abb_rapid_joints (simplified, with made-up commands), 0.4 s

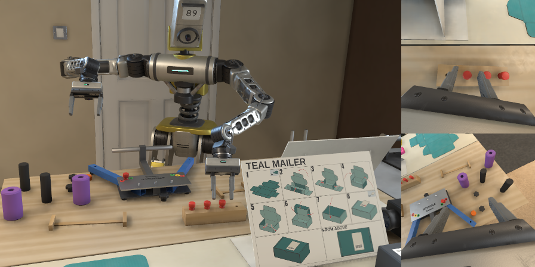R joints 69 77 -60 126 67 -65 36, 474 -275 266, 65 17 -74, 26 -97 0, 92. L joints 69 34 -79 61 48 -56 52, 670 292 83, 56 14 -82, 25 -97 1, 46. Torso joints 419. Base. Camera 1948 465 670, -94 -19 -28, -20 98 4
T_ROB_R: MoveAbsJ [68.7,76.6,-60.5,125.6,67.3,-64.6,36.4], v10, fine, tool0;
T_ROB_R: g_MoveTo 91.6;
T_ROB_L: MoveAbsJ [68.9,34.0,-78.6,61.2,48.2,-56.3,51.6], v10, fine, tool0;
T_ROB_L: g_MoveTo 45.5;
Set_torso [418.9];
Set_base [0.0,0.0,0.0];

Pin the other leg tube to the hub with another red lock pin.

T_ROB_L: MoveAbsJ [66.7,32.7,-78.7,58.8,46.8,-53.6,52.0], v60, fine, tool0;
